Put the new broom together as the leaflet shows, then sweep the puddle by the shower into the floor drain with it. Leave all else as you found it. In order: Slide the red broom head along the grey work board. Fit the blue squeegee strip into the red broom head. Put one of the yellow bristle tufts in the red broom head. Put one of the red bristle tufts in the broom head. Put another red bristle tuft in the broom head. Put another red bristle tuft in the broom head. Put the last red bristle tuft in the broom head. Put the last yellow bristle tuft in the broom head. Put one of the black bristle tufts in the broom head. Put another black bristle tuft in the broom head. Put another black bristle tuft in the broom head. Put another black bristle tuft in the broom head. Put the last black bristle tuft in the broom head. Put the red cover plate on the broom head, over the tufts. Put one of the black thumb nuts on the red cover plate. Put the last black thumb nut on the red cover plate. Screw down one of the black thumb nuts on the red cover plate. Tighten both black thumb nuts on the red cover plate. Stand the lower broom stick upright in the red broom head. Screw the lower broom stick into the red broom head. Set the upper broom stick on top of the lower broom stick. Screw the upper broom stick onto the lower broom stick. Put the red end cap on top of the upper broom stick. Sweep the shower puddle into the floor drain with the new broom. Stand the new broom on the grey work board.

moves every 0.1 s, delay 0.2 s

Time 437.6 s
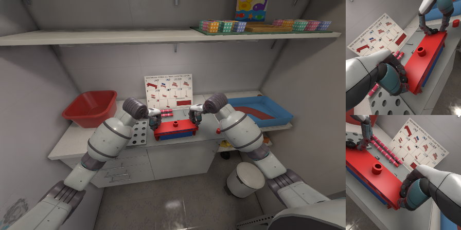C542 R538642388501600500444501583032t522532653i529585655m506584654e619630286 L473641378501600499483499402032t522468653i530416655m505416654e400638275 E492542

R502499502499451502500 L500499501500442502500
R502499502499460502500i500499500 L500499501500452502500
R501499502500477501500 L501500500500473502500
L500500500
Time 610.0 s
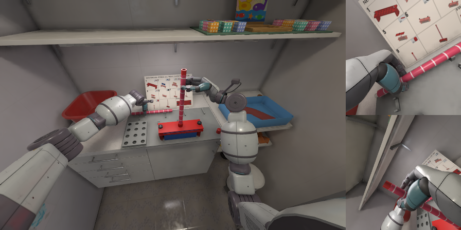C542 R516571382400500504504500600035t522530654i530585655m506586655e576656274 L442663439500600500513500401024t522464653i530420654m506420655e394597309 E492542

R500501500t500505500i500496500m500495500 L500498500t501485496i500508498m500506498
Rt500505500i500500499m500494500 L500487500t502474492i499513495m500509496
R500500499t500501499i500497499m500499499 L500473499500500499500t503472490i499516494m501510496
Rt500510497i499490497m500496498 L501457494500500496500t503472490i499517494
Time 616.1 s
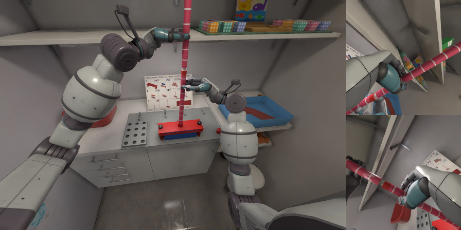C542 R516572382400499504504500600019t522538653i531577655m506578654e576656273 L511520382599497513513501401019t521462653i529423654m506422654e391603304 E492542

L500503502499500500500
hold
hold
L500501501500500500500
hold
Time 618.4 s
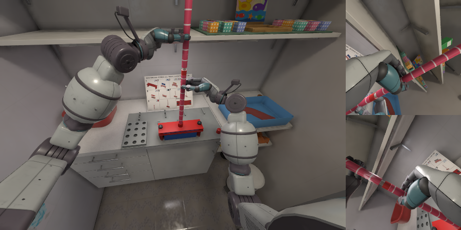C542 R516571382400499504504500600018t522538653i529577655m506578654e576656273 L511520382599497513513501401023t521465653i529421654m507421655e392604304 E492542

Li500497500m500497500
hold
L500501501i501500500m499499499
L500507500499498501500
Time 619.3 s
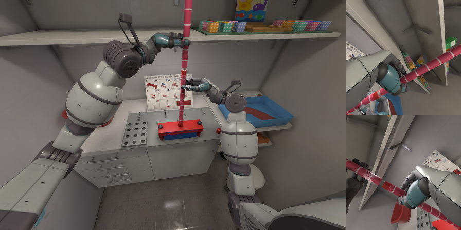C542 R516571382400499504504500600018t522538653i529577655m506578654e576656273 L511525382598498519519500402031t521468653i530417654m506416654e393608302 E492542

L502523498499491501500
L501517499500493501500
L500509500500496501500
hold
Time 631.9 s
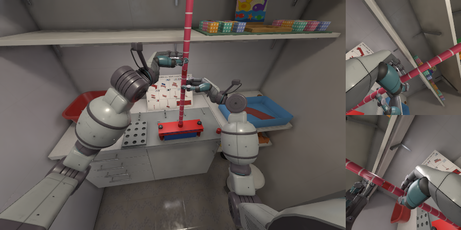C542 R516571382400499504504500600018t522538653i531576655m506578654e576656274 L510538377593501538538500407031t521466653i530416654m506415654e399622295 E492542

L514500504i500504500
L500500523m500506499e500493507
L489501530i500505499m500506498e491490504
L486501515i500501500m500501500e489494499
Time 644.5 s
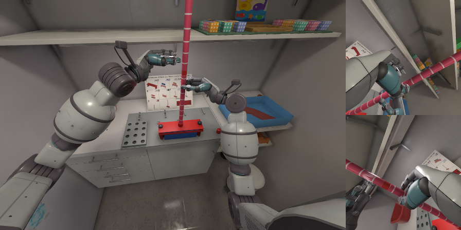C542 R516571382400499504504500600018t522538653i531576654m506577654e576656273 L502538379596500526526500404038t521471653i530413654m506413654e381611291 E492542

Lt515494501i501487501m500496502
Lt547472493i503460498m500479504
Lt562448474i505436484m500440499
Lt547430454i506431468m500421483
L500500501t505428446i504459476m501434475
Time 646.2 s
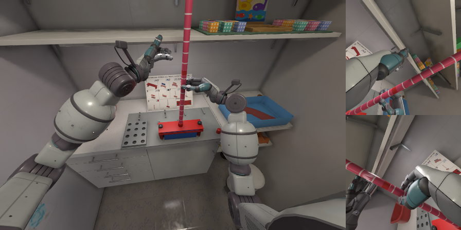C542 R516571382400499504504500600018t522538653i531576654m506577654e576656273 L502538379597500526526500403000t583382598i533399630m507393639e381611291 E492542

L522501504
L535500507e533506520
L543500509500499500500e540506524
L545500510e543506524
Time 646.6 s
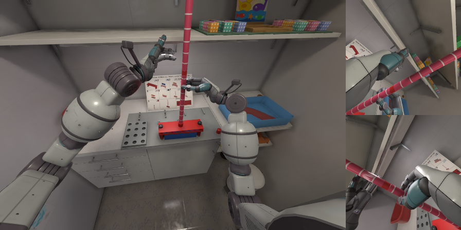C542 R516571382400499504504500600018t522538653i531576654m506577654e576656273 L508538380597500526526500403000t584382598i533400629m507395638e385612293 E492542

L543501509e541506521
L533500507e533503515
L523500505e523502510
L511500503e512501505
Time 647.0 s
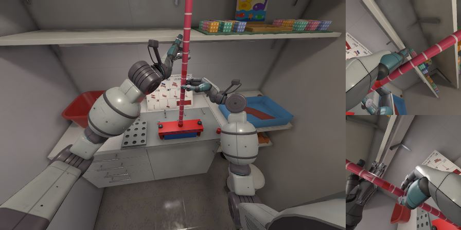C542 R516571382400499504504500600018t522538653i531576654m506577654e576656273 L527538384596500527527500404000t584382598i533400629m507395638e404615303 E492542

Le506500503
Lt500501502
hold
Lt500501503
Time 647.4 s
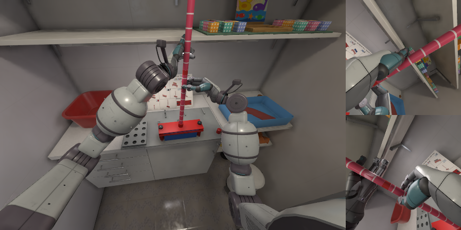C542 R517571382400499504504500600018t523538653i531577654m506578654e576656273 L529538384596499527527500404000t584382597i533400629m507395638e407615304 E492542

Lt499501502i499511495m500512494
L503502498t499500501i499516492m500518490
L502502496i499515491m500517490
L502502494i500513490m500515489
L502502495i500512489m500513488
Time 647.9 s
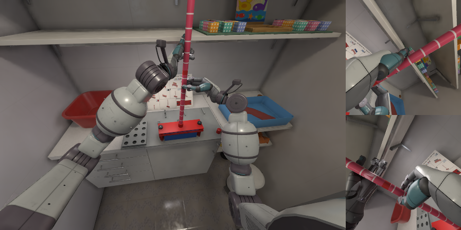C542 R516571382400499504504500600018t523538653i531576654m506577654e576656273 L528538384596499527527500404000t584381597i532415622m507412628e407616304 E492542

Li500510488m500511487
Li500508488m500509486
Li500506491m501508486
Li500499501m501509486
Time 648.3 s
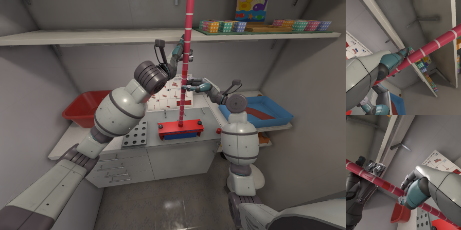C542 R516571381400499504504500600018t522538653i531576654m506577654e576656273 L528538383596499526526499404000t584381597i532428608m506427611e406615304 E492542

L503502499500499501500t499501502i500501498m501501499
Li500502497m500502498
Lm500502496
Li500503496
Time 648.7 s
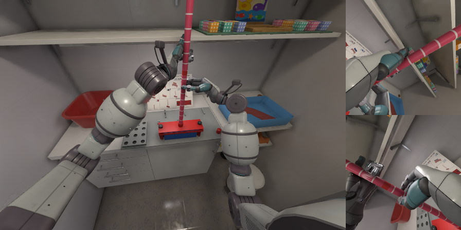C542 R516571381400499504504500600018t522537653i531575654m506577654e576656273 L528538383596498526526500404000t584381596i532428607m507431608e407616303 E492542

Li500503495m500503495
Lm500503495
Li499503495
Lm500503495
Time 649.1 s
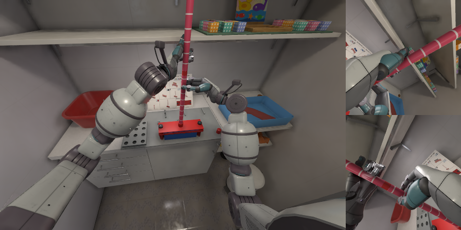C542 R516571381400499504504500600018t522537653i531575654m506577654e576656273 L528538383596498526526500404000t584381596i532430606m507432607e407617303 E492542

hold
Li499503495m500503495
hold
Lm500503495
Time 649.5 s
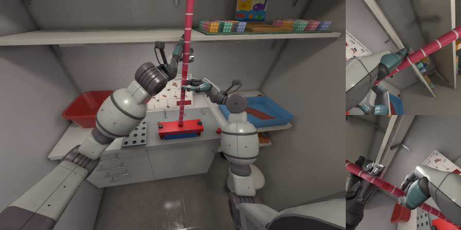C542 R516571381400499504504500600018t522537653i531575654m506577654e576657273 L528538383596497526526500404000t584381596i533431606m507433606e407617303 E492542

hold
Li500503495m500503494
hold
hold
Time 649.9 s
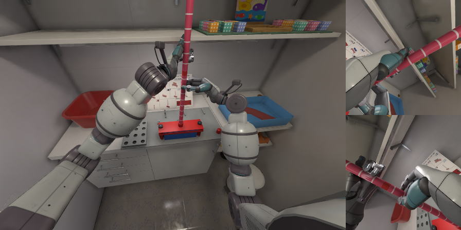C542 R516571381400499504504500600018t522537653i531575654m506576654e576657273 L528538383596497526526500404000t584381596i532431605m507433606e407617303 E492542

L500500501500500500500i500503495
hold
Lm500503495
Li500503495m500502495
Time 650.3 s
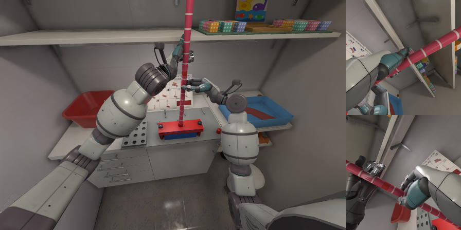C542 R516571381400499504504500600018t522537653i531575654m506576654e576656273 L528538383597495525525500403000t585382597i532433604m507434604e407617303 E492542

hold
Lm500502495
Li500499502m500499503
Li500490512m500490514
Li500483517m500478524
Li500486512m500482518
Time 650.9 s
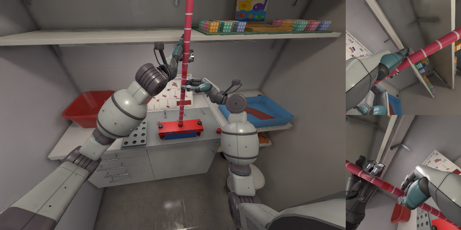C542 R516571381400499504504500600018t522537653i531575654m506576654e576656273 L528537383597495526526500403000t584381597i532430609m507433610e407618303 E492542

Lt500501501i501489507m500486511
Lm500493504
Lt501502502
Li500499501
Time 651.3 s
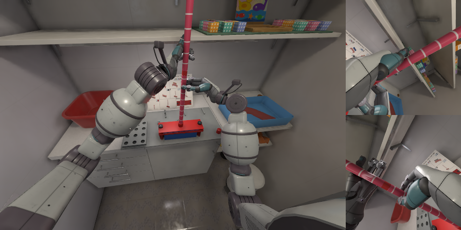C542 R516571381400499504504500600018t522537653i531575654m506576654e576656273 L528538383597496526526499403000t582381597i533414623m507412630e407617303 E492542

Lt502503502m500499500
hold
Lt503503501
L501501499
L499501497500498503500
L496502495500498504500
L494501493t502501501
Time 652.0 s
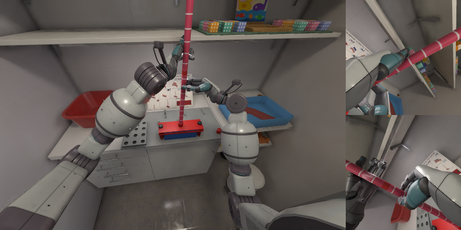C542 R516571381400499504504500600018t522537653i531575654m506576654e576656273 L528538383597496525525499403000t582382598i533413624m507410630e407617303 E492542

L493501492
L493501490500499501500t501501501
L493501490
L496500491t499499500
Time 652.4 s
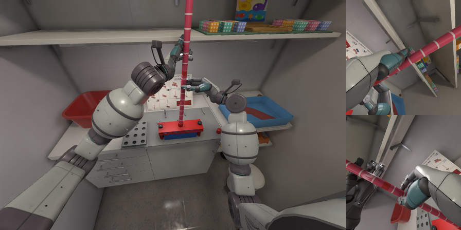C542 R516571382400499504504500600018t522537653i531575654m506577654e576656273 L526538381596499527527500404000t585383599i533413624m507410630e404616302 E492542

L499500494
L500500496t499499499
Lt499499499i500502498
Li499503498
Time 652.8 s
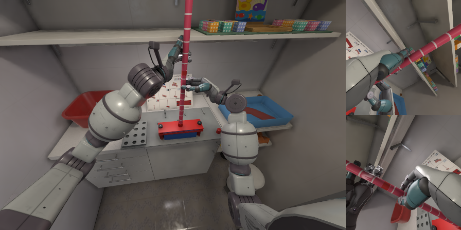C542 R516571381400499504504500600018t522537653i531575654m506577654e576656273 L524538377596500527527499404000t584383599i533411625m507410630e403617301 E492542

hold
Li500504497
L499500500500499498500i500504497
Rt502536486i498480493m500493498 L501499502499499495500i500505497e507508498
L503497503498499492500
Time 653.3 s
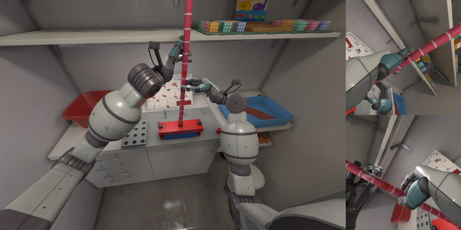C542 R516571381400499504504500600018t522537653i531575654m506577654e576656273 L525538377596500527527499404000t583382598i533411624m507410630e403617301 E492542

L504496503498500490500
L505496503498500489500
Ri500478492m501491497 L505497504498499490500
L504498503498499493500i500500501
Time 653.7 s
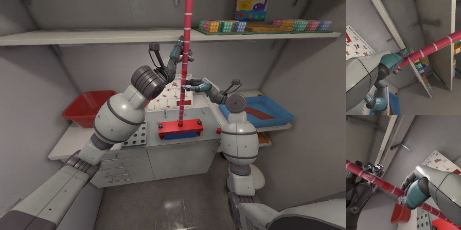C542 R516571382400499504504500600018t522538653i529576655m506578655e576656273 L526536378596488527526493404000t583382598i532415622m507410630e410623299 E492542

L502499502i500498502
hold
Li500498501
hold
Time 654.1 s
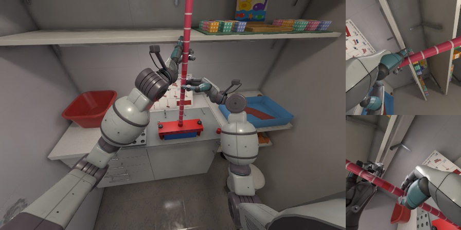C542 R516571382400499505505500600018t522538653i530576655m507577655e576656273 L527535378595483528526490404000t583382598i532414623m507410630e414626298 E492542

Li500504496m500505496
Li500512489m500514488
Li500512489m500513488
Li500510488m500511487
Li500498502m500509486
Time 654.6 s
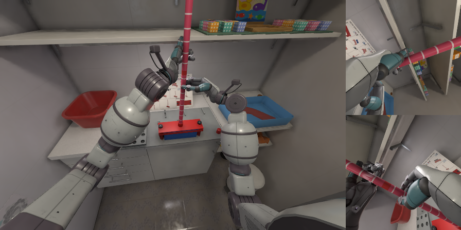C542 R516571382400499505505500600018t522538653i530576655m507577655e576656273 L527536378595483528526490404000t583382598i532421616m507420622e415626298 E492542

Lm500509486
Lm500509486
Li500502498m500500499
Li500503497m500501499
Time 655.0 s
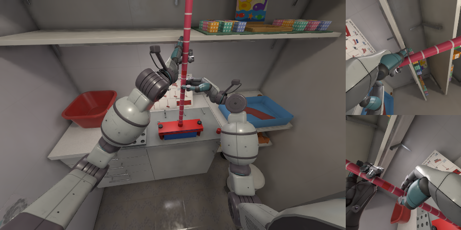C542 R516571382400499505505500600018t522538653i530576655m507577655e576656273 L527536378595483528526490404000t583382598i532423615m507430606e415626298 E492542

Lt497499500i500504496m500501498
Li500504495m500501496
Li500505494m500502495
Li500505494m500502495
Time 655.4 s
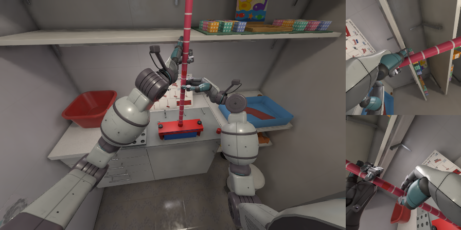C542 R516571381400499504504500600018t522538653i530576655m507577655e576656273 L527536379595483527526490404000t582381598i532425614m507434601e414626298 E492542

L499500500500500499500t503501501m500502495
Li500504495m500501495
L499500500m500501495
Li499503495m500501495
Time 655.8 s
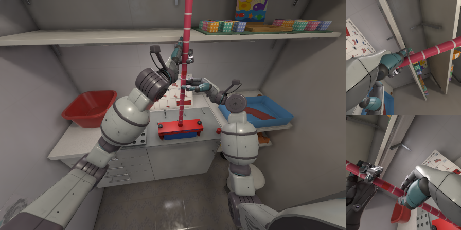C542 R516571381400499504504500600018t522537653i530575655m507577654e576656273 L528535379595482527525490404000t583382598i533429610m507436597e414626298 E492542

Lt499500500i499503495m500501495
L498501501500500500500i500503495m500501495
Li500503495
Li500503495m500501495
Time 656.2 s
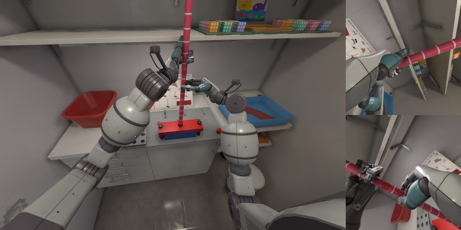C542 R516571381400499504504500600018t522537653i530575655m507577654e576656273 L528535379595482527525490404000t584382598i532433607m507436595e414626298 E492542

Li500503495
L499500500i500503495m500501495
Li500503495m500501495
L499500500i500503495
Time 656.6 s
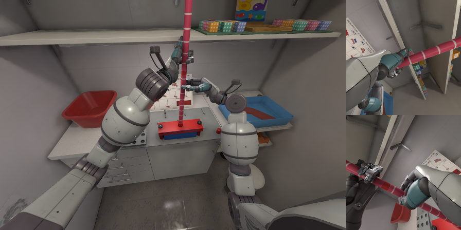C542 R515571381400499504504500600018t522537653i530575655m507577654e575656273 L528535379595482526525491404000t583382598i532436605m507438593e414626299 E492542

L499500500500500500500m500501495
L499500500i500502495
Li500502495m500501495
L499500500i500502495
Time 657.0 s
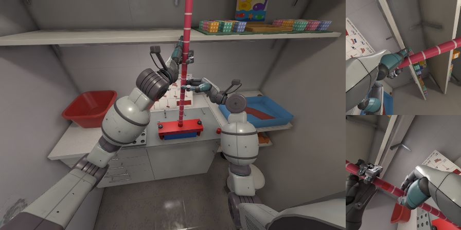C542 R516571381400499504504500600018t522537653i530575655m507577654e576656273 L528535379595482526525491404000t583382598i532439603m507440592e414626299 E492542

Li500502495m500501495
L499500500500500500500i500502495
L499500501i500502495
Li500502495m500500495
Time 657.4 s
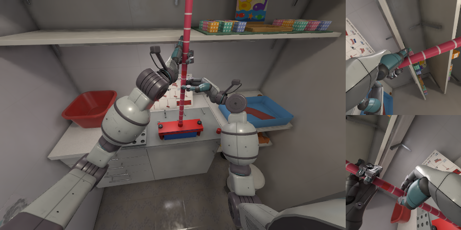C542 R516571381400499504504500600018t522537653i530575655m507577654e576656273 L528535380595482526525491403000t583382598i531442600m507441590e414626299 E492542

Rt504536486 Li500502495m500500495
Li500502495
Li500502495m500500495
Li500501495m500500495
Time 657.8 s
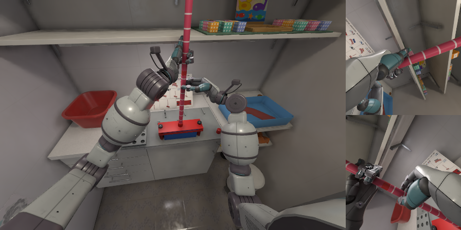C542 R516571381400499504504500600018t522537653i530575655m507577654e576656273 L528535380595482525524492403000t584382598i531445596m507442589e414626299 E492542

Li500501495m500500495
Li500501495m500500495
Li500501495
L499501498500503500500i500501495m500500495
L498501496500508500500
L497501494500513500500i501501495m500500495
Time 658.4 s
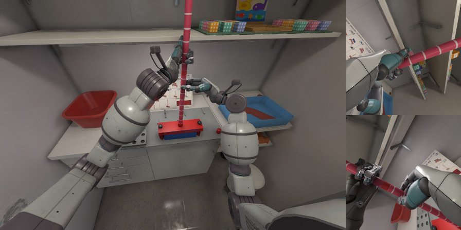C542 R516571381400499504504500600018t522537653i530575655m507576654e576657273 L528535380595482525524492403000t584382598i531447593m507444587e413625299 E492542

L497501494499515500500
L497501494499515500500i500501495m500500495
L496501494499515500500i500501495e459464504
L496501494499515500500i500501495m500500495e457457504
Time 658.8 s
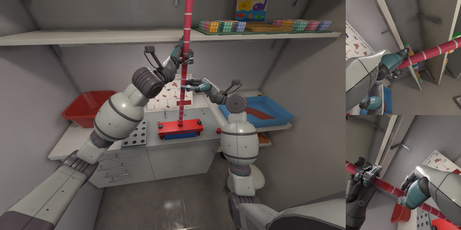C542 R516571381400499504504500600018t522537653i530575655m507576654e576657273 L528535377598482508507493400000t584382598i532448592m507445585e400616300 E492542

L495501494499515500500i500501495e457450505
L495501494499514500500i500501495m500500495e460447504
L494502496499512500500i500501495
L494502497498510500500m500500495e479465502
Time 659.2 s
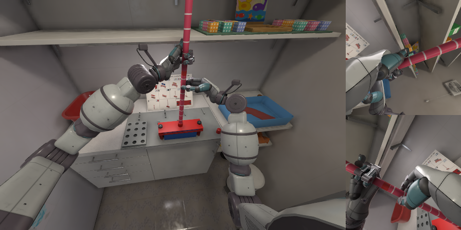C542 R515571381400499504504500600019t522536653i530574655m507576654e576657273 L528535375598482489488493401000t584382598i531449591m507446584e387602302 E492542

L494502498498510501500i500501495e495493500
L494502498498511501500i500501495
L494502497499513500500i500501495m501500495
L493501497499514499500i501501494
